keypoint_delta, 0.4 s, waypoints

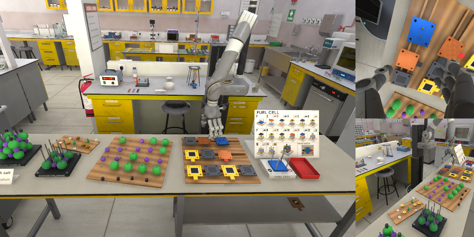R 214 651 1019, 0 100 -1, 36 -1 -93, 112, tips 0 -69 176, 30 67 178, 0 67 179, -30 67 178. Base. Camera 775, 2 49 87, 100 -3 0

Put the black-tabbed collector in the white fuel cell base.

R483560513543501511460499484t500499500i500500500m500500500r500500500 B500500500
